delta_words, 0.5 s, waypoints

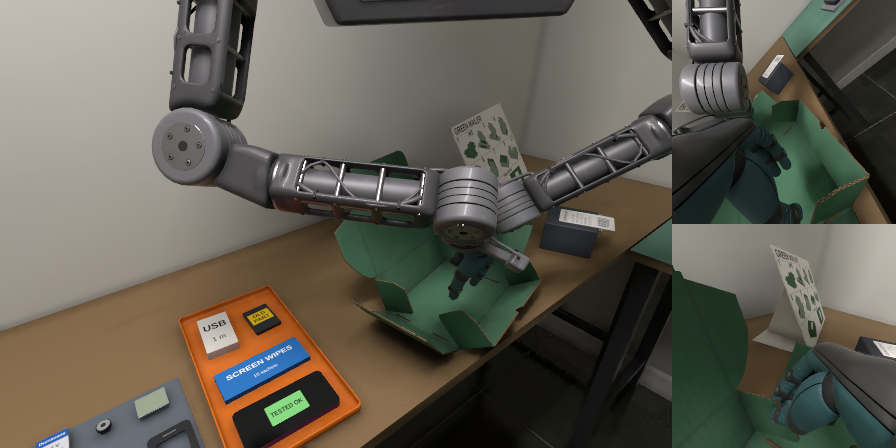R 268 438 739, -33 89 33, 54 -11 83, 0, tips 18 41 124, 26 55 126, 9 52 124, -10 43 56. L 196 387 508, -18 97 16, -68 0 -73, 41, tips 15 -21 124, 23 -76 125, 6 -76 125, -10 -40 65. Base. Camera 513, -2 46 89, 100 4 0

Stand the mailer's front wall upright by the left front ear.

R right 2 down 4 near 2 tipright 1t498532483i493480491m496489494r500500500 L left 1 down 8 near 22 tipaway 2 tipleft 1 close 1t500501501i500502500m500502500r500500500
